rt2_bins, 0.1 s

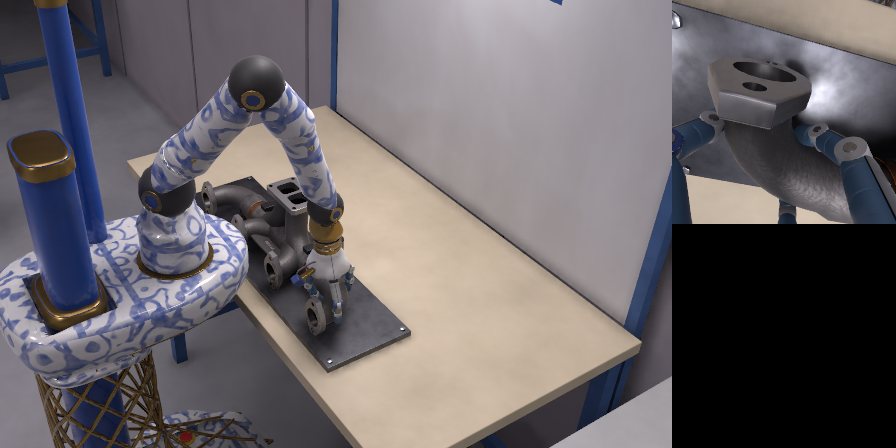R 332 -180 63, 5 0 -100, 27 96 1, 73, tips 0 -56 146, 14 10 149, -49 34 147. Base. Camera -395 -1320 1231, 44 68 -58, 85 -53 2

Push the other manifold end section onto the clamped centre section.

0 128 130 128 128 128 128 152 128 128 128 128 128 128 128 128 128 128 128 128
